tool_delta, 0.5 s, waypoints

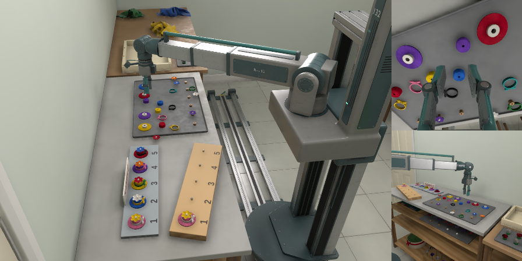R -239 849 1497, 0 100 -1, 16 1 99, 35. Base. Camera 944, 0 59 80, 100 0 0

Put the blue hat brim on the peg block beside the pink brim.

R573662531499500502500
